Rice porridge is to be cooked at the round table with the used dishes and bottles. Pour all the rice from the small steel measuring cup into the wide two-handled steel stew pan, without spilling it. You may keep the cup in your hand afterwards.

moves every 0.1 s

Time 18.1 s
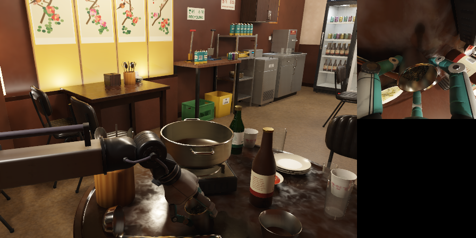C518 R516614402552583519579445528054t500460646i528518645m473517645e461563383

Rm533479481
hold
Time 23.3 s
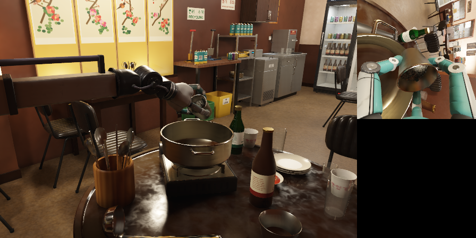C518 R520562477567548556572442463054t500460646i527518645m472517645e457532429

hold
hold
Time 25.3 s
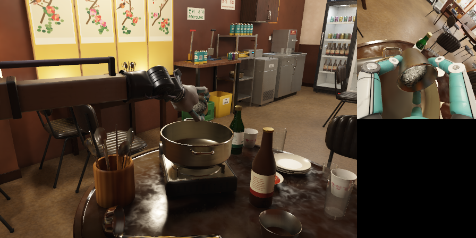C518 R518562478549548573583500444054t500460646i527518645m472517645e466532422

R499499500510501516500
R499499500510501516500
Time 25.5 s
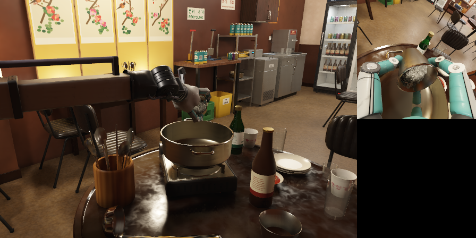C518 R518562478544548576582514444054t500460646i527518645m472517645e469532420

R500500500509502516500
R500500500509502516500
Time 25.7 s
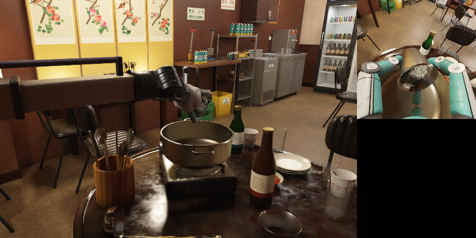C518 R518562478539548579578528444054t500460646i527518645m472517645e471532419

R499500500508501517500
R499500500508501517500
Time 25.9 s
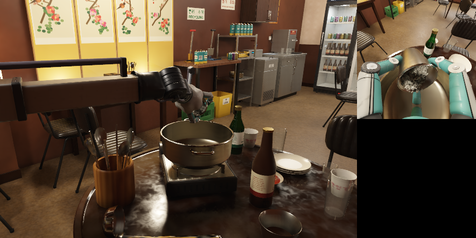C518 R517562479533548581573541446054t500460646i527518645m472517645e474532418

R500499500507501518500
R499499500506501518500
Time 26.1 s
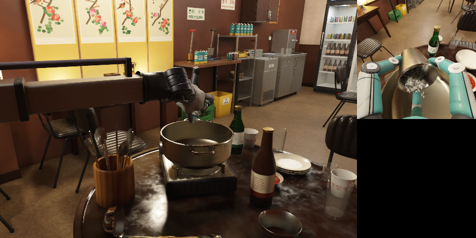C518 R517562479528548583566553447054t500461646i527518645m472517645e477532417

R500499500506502518500
R499498500505502518500
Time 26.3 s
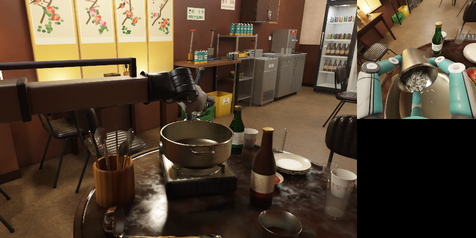C518 R517562479523548585557564449054t500461646i527518645m472517645e480532416

R500498499505501518500
R500497499505501518500
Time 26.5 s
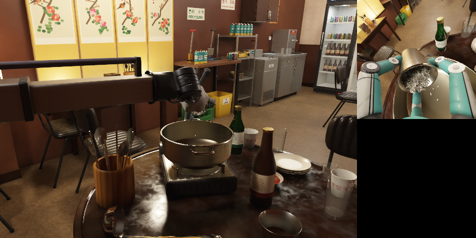C518 R517561479517548586548573451054t500461646i527518645m472517645e483532416

R500496500506501518500
R500494500506501518500
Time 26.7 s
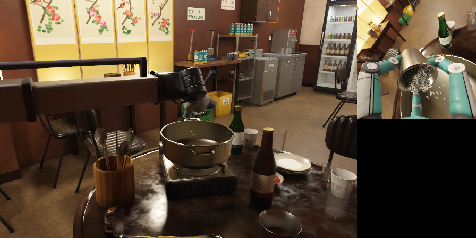C518 R517560479511546588537581453054t500461646i527518645m472517645e486532415

R500492500507501517500
R500489500508500516500
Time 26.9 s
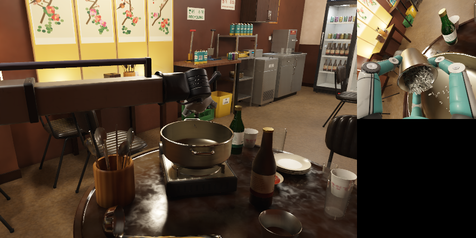C518 R516558479506542590526587458054t500461646i527518645m472517645e489532414

R500486500508499515500
R500483499509499513500
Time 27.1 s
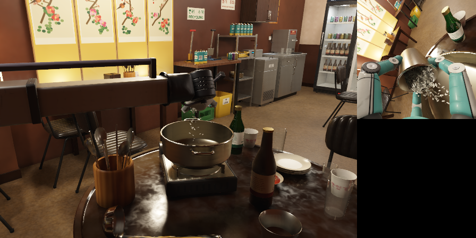C518 R516555479501537593516592463054t500461646i527518645m472517645e492532413

R500482499509499511500
R500481500509499509500
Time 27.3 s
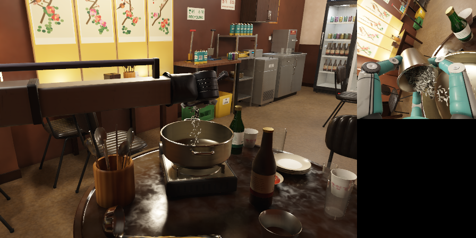C518 R516551479498531595509595470054t500461646i527518645m472517645e494532411

R500480500510499507500
R499478500510499506500
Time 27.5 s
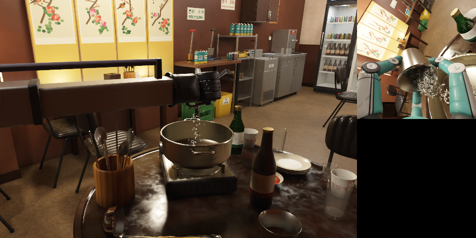C518 R516547479496523597504597477054t500461646i527518645m472517645e496532410

R499477499511499505500
R500477499511500503500
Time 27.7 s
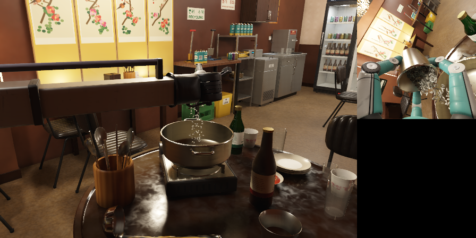C518 R516542479494515599501599485054t500461646i527518645m472517645e496532410

R500477499511500501500
R500476499511500501500
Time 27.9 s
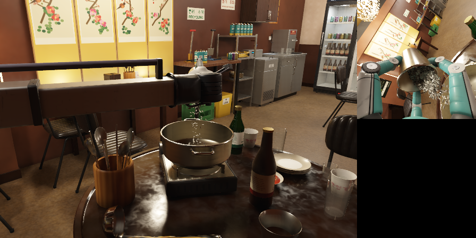C518 R516537479494507600500600493054t500461646i527518645m472517645e496532409

R500476499512500501500
R500475499512500500500
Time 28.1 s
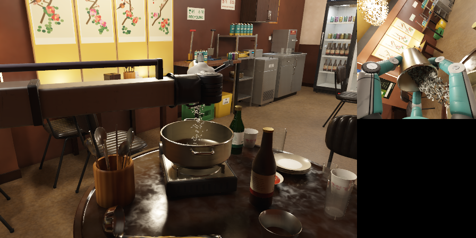C518 R516532479495499600499600501054t500461646i527518645m472517645e496532409

R500476499511500500500
R500476499511500501500
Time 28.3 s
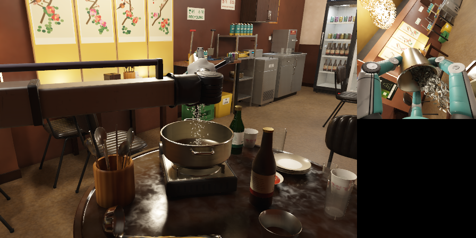C518 R516526479495490599499600510054t500461646i527518645m472517645e497532409

R500476499511500501500
R499477499511500500500
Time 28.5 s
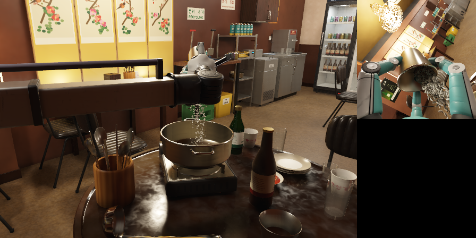C518 R516521478495482598499598518054t500461646i527518645m472517645e497532409

R500478499511500500500
R500482499509500500500
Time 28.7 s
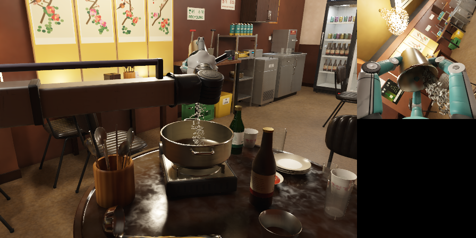C518 R516517478495475597499597525054t500461646i527518645m472517645e496532410

R500487499506500500500
hold
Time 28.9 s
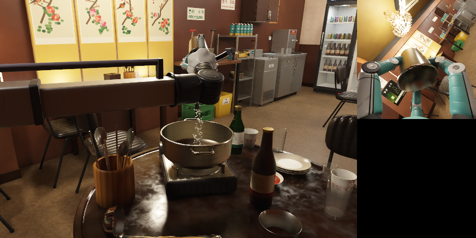C518 R516515478495471596499596529054t500461646i527518645m472517645e497532410

R500497500501500501500
hold
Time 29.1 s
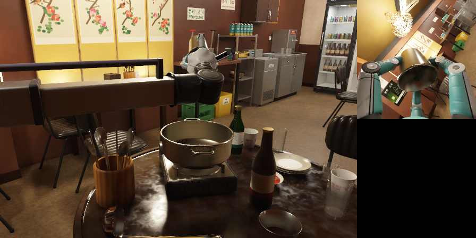C518 R516514478495471595498596529054t500461646i527518645m472517645e497532410

R499499500500500500500
hold
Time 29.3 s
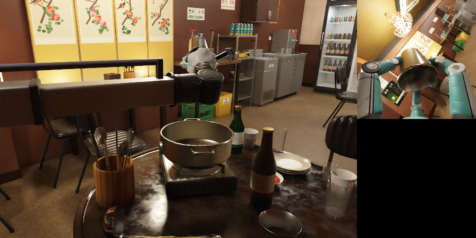C518 R516514478495471595498596529054t500461646i527518645m472517645e496532410

hold
R500500500
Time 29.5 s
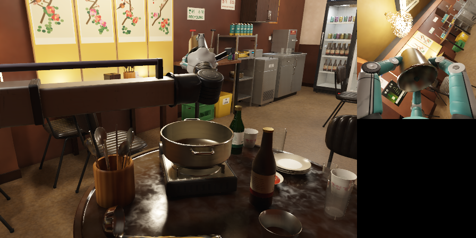C518 R516514478495471595498596529054t500461646i527518645m472517645e496532410

hold
hold
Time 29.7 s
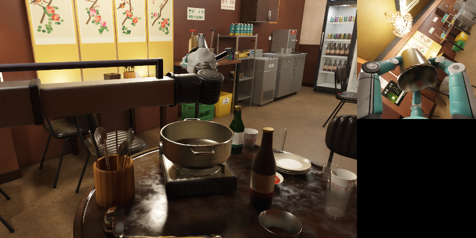C518 R516514478495471595498596529054t500461646i527518645m472517645e496532410

R500499500
hold
hold
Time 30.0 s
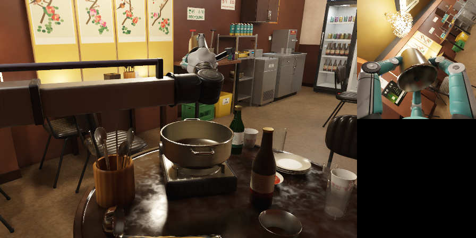C518 R516514478495471595498596529054t500461646i527518645m472517645e496532410

R500505500497502497500
R500511500494504494500
